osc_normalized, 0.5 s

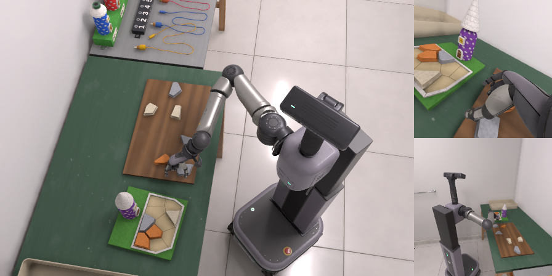R 420 -305 989, 31 34 -89, 74 -67 0, 44, tips 12 1 104, 12 78 105, 5 36 62, -8 34 55. Base. Camera 700 300 2614, -26 -37 -89, -80 60 -1

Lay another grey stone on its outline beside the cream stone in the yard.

[-0.223, -0.109, -0.125, 0.022, -0.027, -0.013, -0.09, 0.000, 0.000, 0.000, 0.000, 0.000, 0.000, 0.000, 0.000, 0.000, 0.000, 0.000, 0.000, 0.000, 0.000, 0.000]
